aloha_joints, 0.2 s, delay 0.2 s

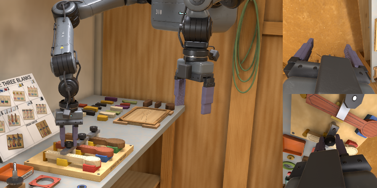R joints 72 20 -116 82 -56 -13 -99, 439 -124 955, 0 0 -100, -94 34 0, 33. L joints -35 111 16 133 -63 -1 142, 317 378 1194, 0 0 -100, 0 -100 0, 94. Torso joints 757. Base. Camera 1069 1159 1456, -58 -78 -22, -81 59 4
[-0.611, 1.937, 0.278, 2.318, -1.104, -0.017, 2.475, 1.00, 1.248, 0.356, -2.024, 1.424, -0.970, -0.222, -1.720, 0.35, 0.757, 0.000, 0.000, 0.000]

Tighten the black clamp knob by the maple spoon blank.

[-0.613, 1.939, 0.279, 2.317, -1.103, -0.017, 2.476, 1.00, 1.125, 0.397, -1.814, 1.389, -1.085, -0.328, -0.961, 0.00, 0.757, 0.000, 0.000, 0.000]
